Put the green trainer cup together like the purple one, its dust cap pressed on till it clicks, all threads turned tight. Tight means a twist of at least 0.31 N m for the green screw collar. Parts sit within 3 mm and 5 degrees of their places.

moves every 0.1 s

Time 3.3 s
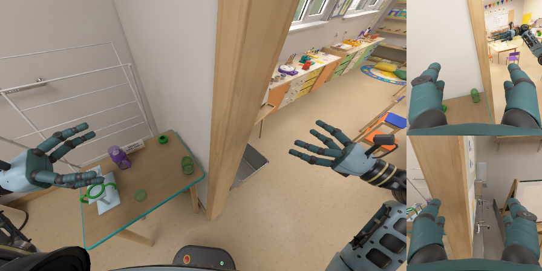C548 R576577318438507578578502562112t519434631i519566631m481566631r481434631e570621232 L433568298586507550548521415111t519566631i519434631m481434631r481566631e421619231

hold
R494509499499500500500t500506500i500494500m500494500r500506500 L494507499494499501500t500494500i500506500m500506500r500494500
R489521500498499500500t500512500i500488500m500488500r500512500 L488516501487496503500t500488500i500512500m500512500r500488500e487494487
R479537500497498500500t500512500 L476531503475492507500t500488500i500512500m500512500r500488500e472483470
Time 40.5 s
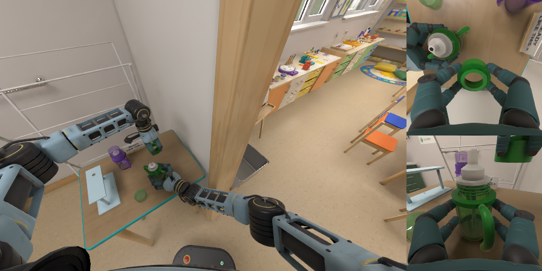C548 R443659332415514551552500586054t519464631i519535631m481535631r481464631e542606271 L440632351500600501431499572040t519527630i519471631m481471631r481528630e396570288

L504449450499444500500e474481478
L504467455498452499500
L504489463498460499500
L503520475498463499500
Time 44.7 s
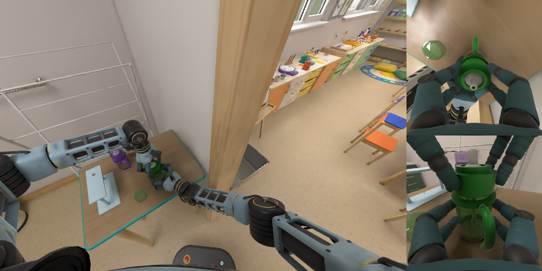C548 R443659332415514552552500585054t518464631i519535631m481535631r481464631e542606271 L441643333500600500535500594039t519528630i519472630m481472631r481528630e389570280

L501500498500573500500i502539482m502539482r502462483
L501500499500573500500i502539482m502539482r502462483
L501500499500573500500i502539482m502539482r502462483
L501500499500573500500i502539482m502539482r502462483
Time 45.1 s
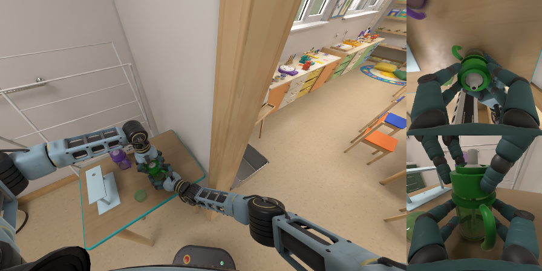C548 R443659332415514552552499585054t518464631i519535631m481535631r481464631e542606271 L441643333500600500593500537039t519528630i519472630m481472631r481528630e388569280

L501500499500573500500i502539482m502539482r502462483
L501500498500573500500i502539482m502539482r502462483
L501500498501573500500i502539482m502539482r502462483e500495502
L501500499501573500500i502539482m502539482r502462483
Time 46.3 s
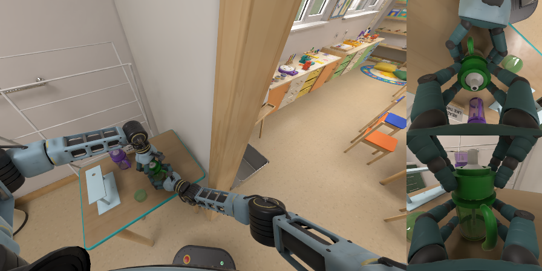C548 R443659332415514551552500585054t518464631i519535631m481535631r481464631e542606271 L441643332500600501456501410040t519528630i519472630m481472631r481528630e388566281

Lt500501500i500499500m500499500r500501500
Lt500503500i500497500m500497500r500503500
Lt500504500i500496500m500496500r500505500
Lt499508500i500492500m500492500r500508500
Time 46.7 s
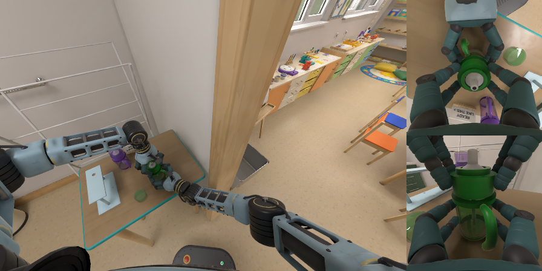C548 R443659332415514552552500585054t518464631i519535631m481535631r481464631e542606271 L441643333500600500443501418046t519531630i519468631m481468631r481532631e388566281

Lt499509501i500492500m500492500r500508500
Lt499506501i500495500m500495500r500505500
Lt500502500
Lt500499500
L501499499500498500500t500499500
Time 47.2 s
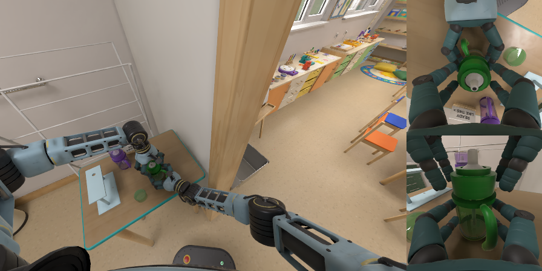C548 R443659332415514551552500585054t518464631i519535631m481535631r481464631e542606271 L441643333500600500443500418060t519538631i519462631m481462631r481538631e388566281

L501499499500487500500e501497502
L501499499500473500500
L501499499500455500500
L501499498500442500500
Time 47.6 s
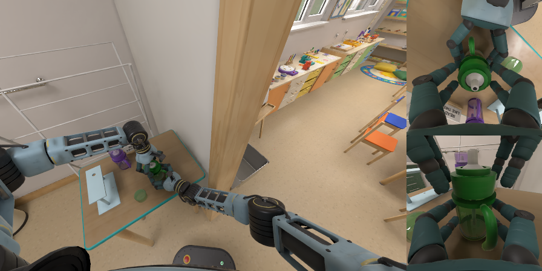C548 R443659332415514551552500586054t518464631i519535631m481535631r481464631e542606271 L441643333500600500473500404060t519538631i519462631m481462631r481538631e389566281

L501499498500434500500
L501499498500431500500
L501499499500430500500
L500500499500430500500
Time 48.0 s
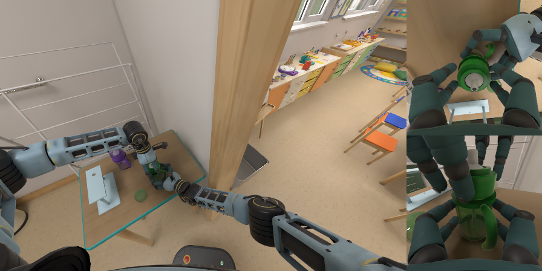C548 R443659332415514551552500586054t518464631i519535631m481535631r481464631e542606271 L441643332500600500549500413060t519538631i519462631m481462631r481538631e388567281

L500499499500430500500
L501499499500430500500e500501500
L501499499500429500500
L501499499500429500500
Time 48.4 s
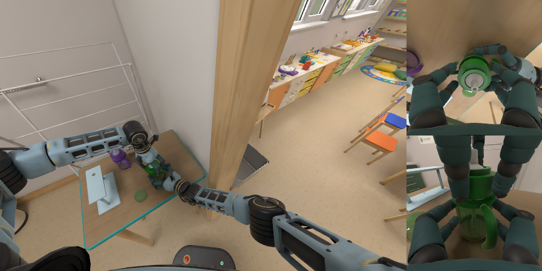C548 R443659332415514551552500585054t518464631i519535631m481535631r481464631e542606271 L441643333500600500597500475060t519538631i519462631m481462631r481538631e388568281

L501499499500429500500
L501500498500430500500
L501499499500430500500
L501500498500430500500
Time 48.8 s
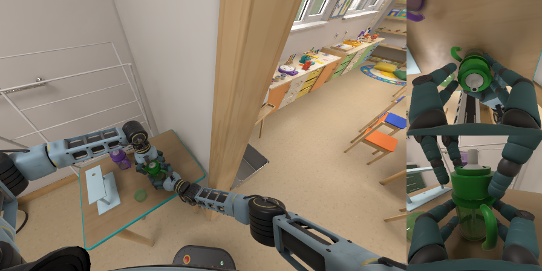C548 R443659332415514551552500585054t518464631i519535631m481535631r481464631e542606271 L441643332501600500585500553060t519538631i519462631m481462631r481538631e388569280

L501499499500430500500
L501499498500430500500e501501501
L501499499500430500500
L501499499500429500500
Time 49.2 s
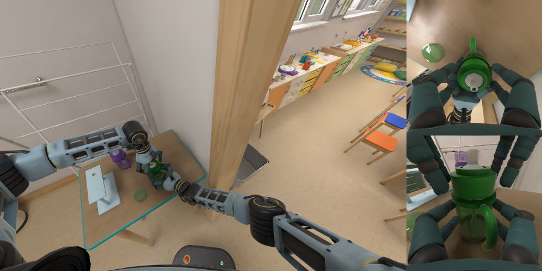C548 R443659332415514551552500585054t518464631i519535631m481535631r481464631e542606271 L441643332501600500521500598060t519538631i519462631m481462631r481538631e388569280

L501499499500429500500
L501499499500429500500
L501499499500430500500
L501499499500430500500
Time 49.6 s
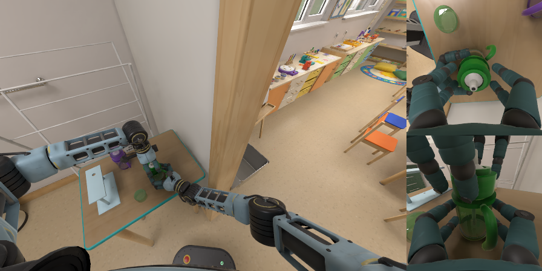C548 R443659332415514551552500585054t518464631i519535631m481535631r481464631e542606271 L441643333500600501444500583060t519538631i519462631m481462631r481538631e388571279

L501499499500430500500
L501500498500431500500e501502500
L501500499500439500500
L501499499500449500500
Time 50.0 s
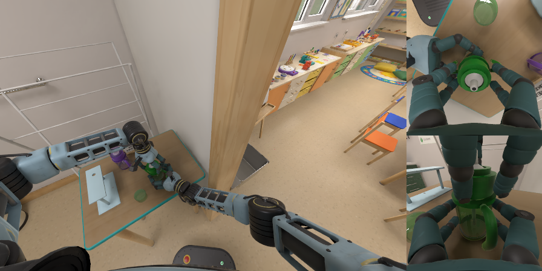C548 R443659332415514551552500586054t518464631i519535631m481535631r481464631e542606271 L441643332500600500402500522060t519538631i519462631m481462631r481538631e389572279

L501499499500467500500
hold
hold
Lt500494500i500506500m500506500r500494500
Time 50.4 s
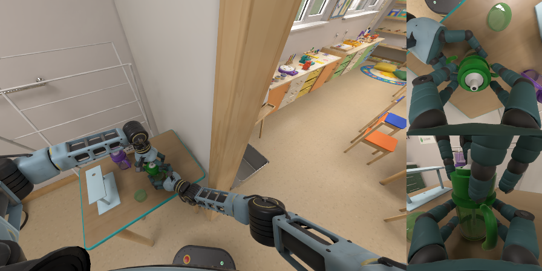C548 R443659332415514551552500586054t518464631i519535631m481535631r481464631e542606271 L441643333500600500400500501060t519538631i519462631m481462631r481538631e389573279

Lt500488500i500512500m500512500r500488500
L501499499500500500500t500488500i500512500m500512500r500488500
Lt500493500i500508500m500508500r500492500
Lt500494498i500511498m500510498r500490498
Lt500483495i500527492m500526492r500474492
Lt500474490i500540482m500540482r500461482
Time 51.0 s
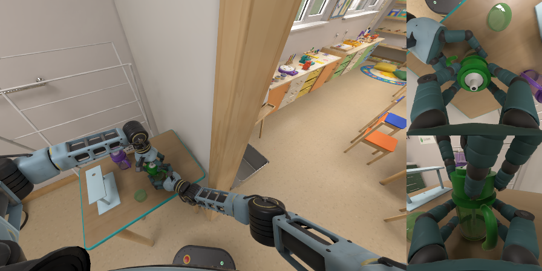C548 R443659332415514551552500586054t519464631i519535631m481535631r481464631e542606271 L441643333500600500400500500042t519529631i519471631m481471631r481529631e389573279

Lt500474490r500461482
hold
Lr500463483
Lt499476491i500539482
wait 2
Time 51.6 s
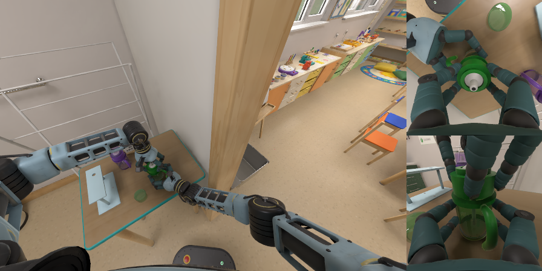C548 R443659332415514551552500586054t519464631i519535631m481535631r481464631e542606271 L441643333500600500400500501039t519527630i519471631m481472631r481528630e389573279

L500499499500513500500
L500499499500527500500
L501499499500545500500
L501499498500557501500
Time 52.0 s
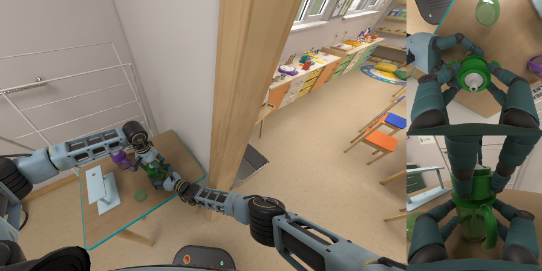C548 R443659332415514551552500585054t519464631i519535631m481535631r481464631e542606271 L441643333500600500406500533039t519527630i519471631m481472631r481528630e389572279

L501499498500565501500
L501499498500568501500
L501499499500568500500
L501499499500568500500e500494503
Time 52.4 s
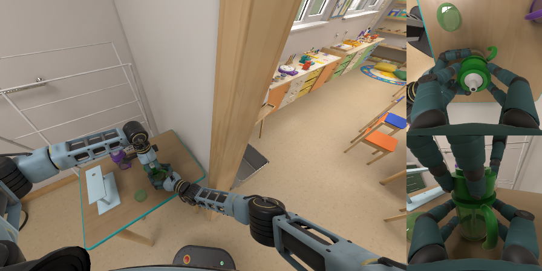C548 R443659332415514552552500585054t519464631i519535631m481535631r481464631e542606271 L441644333500600500455500589039t519527630i519471631m481472631r481528630e389572279

L501499499500569500500
L501499499500569500500
L501499499501569500500
L501499498501569500500
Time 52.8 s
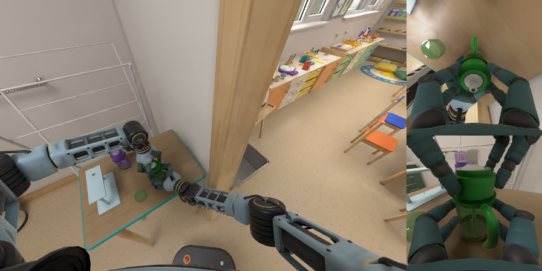C548 R443659332415514552552499585054t519464631i519535631m481535631r481464631e542606271 L441644333500600500531500595039t519527630i519471631m481472631r481528630e389570280

L501499498501569500500
L501499498500569501500
L501499499500569501500
Ri499468490m499468490r499533489 L501499499500567500500
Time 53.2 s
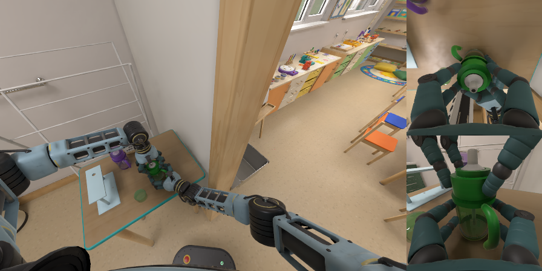C548 R443659332415514552552499585054t519464631i519535631m481535631r481464631e542606271 L441644333500600500589500545039t519527630i519471631m481472631r481528630e389569280

L500499499500560500500e500495502
L500499499500550500500
L501499498500539500500
L501499499500530500500
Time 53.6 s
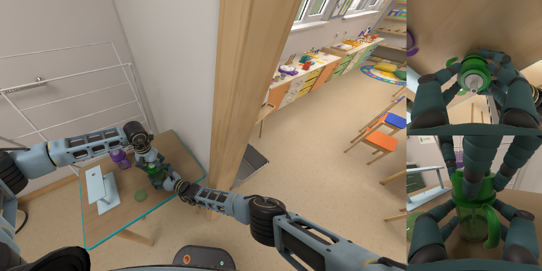C548 R443659332415514552552499585054t519464631i519535631m481535631r481464631e542606271 L441644332500600500600500490039t519527630i519471631m481472631r481528630e389568281

L501499499500525500500
L501499499500522500500
L501499499500521500500
L501499498500521500500
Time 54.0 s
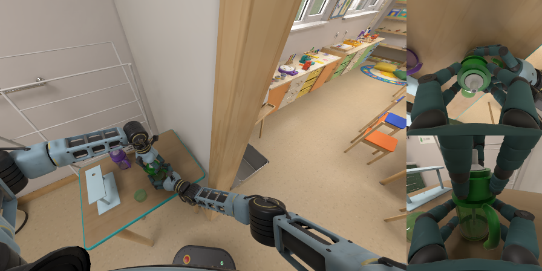C548 R443659332415514552552500585054t519464631i519535631m481535631r481464631e542606271 L441644333500600500594500465039t519527630i519471631m481472631r481528630e389568281

L501499498500521500500
L501499498500521500500
L501499499500521500500
L501499499500521500500
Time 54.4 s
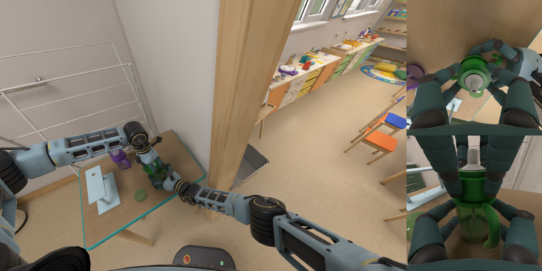C548 R443659332415514552552500585054t519464631i519535631m481535631r481464631e542606271 L441644333500600500582500443039t519527630i519471631m481472631r481528630e389568281

L501499499500521500500
L501499499500521500500
L501499499500521500500
L501499498500521500500
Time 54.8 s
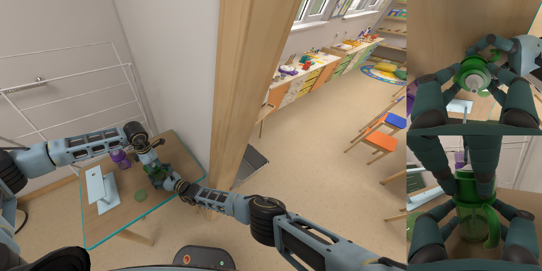C548 R443659332415514552552500585054t519464631i519535631m481535631r481464631e542606271 L441644333500600500566500425039t519527630i519471631m481472631r481528630e389567281

L501499498500521500500t499476492i501539481m501538482r501463483
Ri499468491m499468491r499533490 L501499499500522500500
Ri499468491m499468491r499533490 L501499499500522500500
Ri499468491m499468491r499533490 L501499499500522500500i501539481m501538482r501463483
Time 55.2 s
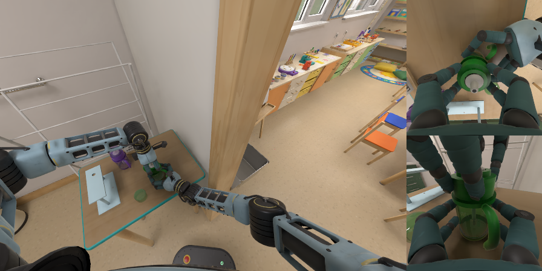C548 R443659332416514552552500585054t519464631i519535631m481535631r481464631e542606271 L441644333500600500546500411039t519527630i519472631m481472631r481528630e389567281

Ri499468491m499468491r499533490 L501499499500521500500i501539481m501538482r501463483
R501499498500499500500i499468491m499468491r499533490 L501499499500521500500i501539481m501538482r501463483
Ri499468491m499468491r499533490 L501498498500517500500i501539481m501538482r501463483
R501499499500499500500i499468490m499468490r499533489 L501499499500495500500i501539481m501538482r501462483
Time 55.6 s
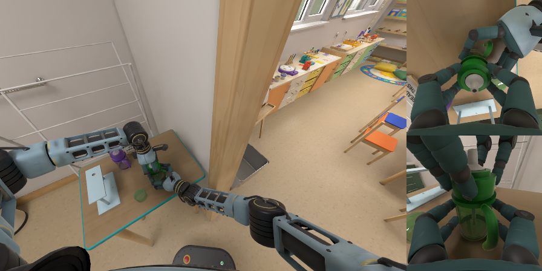C548 R443659332416514553553500585054t519464631i519535631m481535631r481464631e542606271 L441644333500600500528500404039t520527630i519472631m481472630r481528630e389567281

Ri499468490m499468491r499534489 Li501539481m501538482r501462483
Li501539481m501538482r501463483
Li501539481m502538482r502463483
Ri499468491m499468491r499533490 Lt499476492i502539482m502538483r502463483
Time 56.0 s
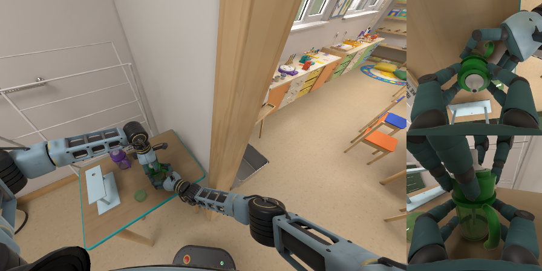C548 R443659332416514552552500585054t519464631i519535631m481535631r481464631e542606271 L441644333500600500537500407039t519527630i519472631m481472631r481528630e389567281

Ri499468491m499468491r499533490 Lt499486497i501523493m501523493r501478493
R501498498i499468491m499468491r499533490 Lt500499500i500502500m500502500r500498500
Ri499468491m499468491r499533490 Lt500502500i500498500m500498500r500502500
Ri499468490m499468490r499533489 Lt500504500i500496500m500496500r500504500
Ri499468490m499468490r499533489 Lt500508500i500492500m500492500r500508500
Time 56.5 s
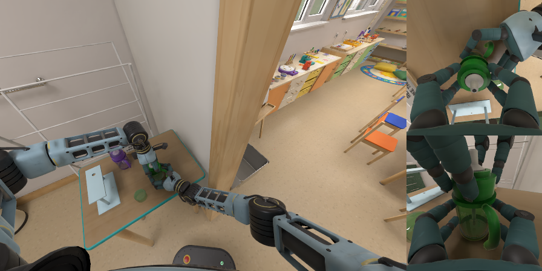C548 R443659332415514552552500585054t519464631i519535631m481535631r481464631e542606271 L441644333500600500537500407045t519530630i519469631m481469631r481531631e389567281

Ri499468491m499468491r499533490 Lt500509500i500492500m500492500r500509500
Ri499468491m499468491r499533490 Lt500506500r500507500
Ri499468491m499468491r499533490 Li500497500m500497500r500503500
R501499498500501500500i499468491m499468491r499533490 L501495498
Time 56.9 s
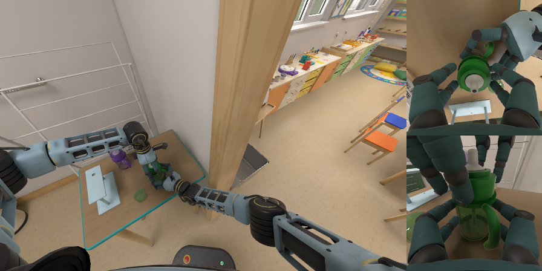C548 R443659332415514552552500585054t519464631i519535631m481535631r481464631e542606271 L441644333500600500537500407060t519538630i519462631m481462631r481538631e389567281

Ri499468491m499468491r499533490 L501488498
Ri499468491m499468491r499533490 L501474498
Ri499468491m499468491r499533490 L501457498
Ri499468491m499468491r499533490 L499449494500499500500t499497500i500504500m500504500r500496500
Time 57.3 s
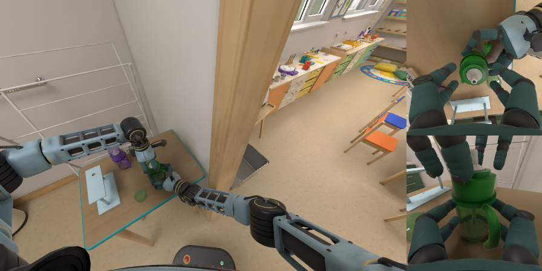C548 R443659332416514552553500585054t519464631i519535631m481535631r481464631e543606271 L441637332500600501537500407060t519538630i519462631m481462631r481538631e387565280

Ri499468491m499468491r499533490 L494454486t499491500i500513499m500513499r500487499
Ri499468491m499468491r499533490 L488471474500498500500t500496500i500506500m500506500r500494500
Ri499468491m499468491r499533490 L480494460499498500500t500501500i500499500m500499500r500501500
Ri499468491m499468491r499533490 L475514450499497501500
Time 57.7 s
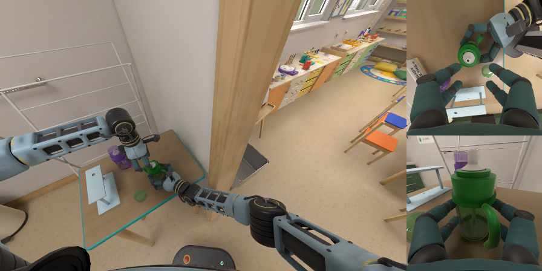C548 R443659332416514552553500585054t519464631i519535631m481535631r481464631e542606271 L438626326501600501539501408048t519533631i519468631m481469631r481531631e382561273

Ri499468491m499468491r499533490 L472529445499496501500
Ri499468491m499468491r499533490 L475540450
Ri499468491m499468491r499533490 L482551462499497500500
Ri499468491m499468491r499533490 L489552476499497500500
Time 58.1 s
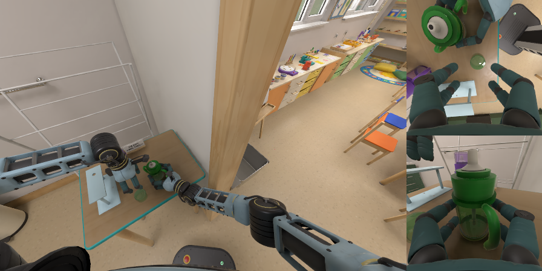C548 R443659332416514552553500585054t519464631i519535631m481535631r481464631e543606271 L429638310500600501543501409055t519536631i519464631m481465631r481536631e376560260

Ri499468491m499468491r499533490 L495545488
Ri499468491m499468491r499533490 L499531494
Ri499468491m499468491r499533490 L501516497
Ri499468491m499468491r499533490 L501506498
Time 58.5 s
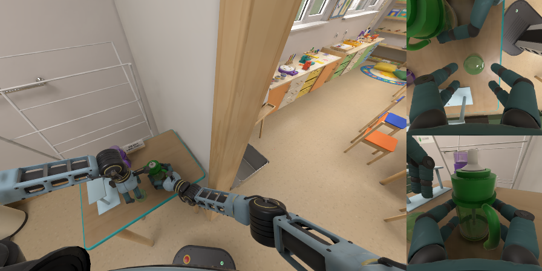C548 R443659332416514552553500585054t519464631i519535631m481535631r481464631e543606271 L428651307500600499544500410055t519536631i519464631m481464631r481536631e377563260

Ri499468491m499468491r499533490
Ri499468491m499468491r499533490
Ri499468491m499468491r499533490
Ri499468491m499468491r499533490 L501500499
Ri499468491m499468491r499533490 L501505499
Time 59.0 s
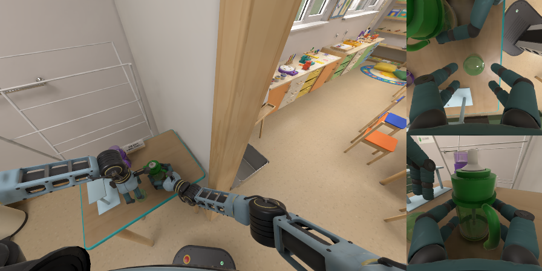C548 R443659332416514552553500585054t519464631i519535631m481535631r481464631e543606271 L428651307500600500544500410055t519536631i519464631m481464631r481536631e377563261

Ri499468491m499468491r499533490 L501511500
Ri499468491m499468491r499533490 L501523500
Ri499468491m499468491r499533490 L500532500
Ri499468491m499468491r499533490 L501533500e506510512
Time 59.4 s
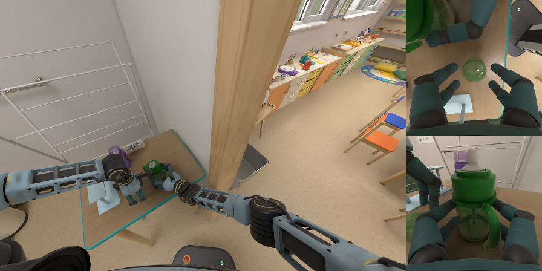C548 R443659332416514552553500585054t519464631i519535631m481535631r481464631e543606271 L428659307500600499544500410055t519536631i519464631m481464631r481536631e378565263

Ri499468491m499468491r499533490 L501526499501500500500t500495500i500505500m500505500r500495500
Ri499468491m499468491r499533490 L501516499t500488500i500512500m500512500r500488500
Ri499468491m499468491r499533490 Li500512500m500512500
Ri499468491m499468491r499533490 Lt500488500i500512500m500512500r500488500
